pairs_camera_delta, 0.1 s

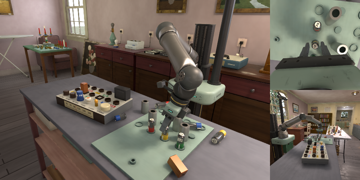R 120 141 694, -28 81 51, 55 -30 78, 40. Base. Camera 460, 2 -93 -37

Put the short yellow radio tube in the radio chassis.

position x=+0 y=+16 z=+6 rotation rx=+0.0 ry=+0.0 rz=+0.0
